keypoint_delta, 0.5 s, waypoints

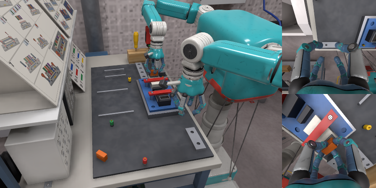R 72 531 915, -4 99 -12, -19 11 97, 11, tips 0 -12 121, 22 0 123, 0 13 122, -22 0 122. L 153 437 512, 0 100 1, -84 0 55, 45, tips 0 29 123, 29 0 123, 0 -29 123, -29 0 123. Base. Camera 636, 0 60 80, 100 -1 0

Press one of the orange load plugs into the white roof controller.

R494504480508507542512499522t500529475i456501460m500460460r544501461 L500500500504500498497500503t500501500i500500500m500500501r500500500
